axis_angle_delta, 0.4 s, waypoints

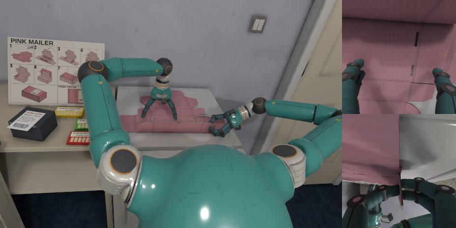R 455 -139 28, 4 83 -55, -99 -4 -12, 0, tips 0 -5 128, 12 10 129, -12 10 130. L 552 73 35, 0 -1 -100, 1 100 -1, 126, tips 0 74 146, 12 -74 147, -12 -74 147. Base. Camera -311 214 627, 81 -18 -55, -15 -98 11

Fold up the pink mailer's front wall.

right position: -0.2 0.0 0.0; rotation: -0.22 0.98 -0.02 0.2; thumb: 0.0 1.2 -1.1; index: 0.0 -0.9 -0.4; middle: 0.0 -0.7 -0.3
left position: 0.0 0.0 0.0; thumb: 0.0 0.1 0.0; index: 0.0 0.0 0.0; middle: 0.0 0.0 0.0
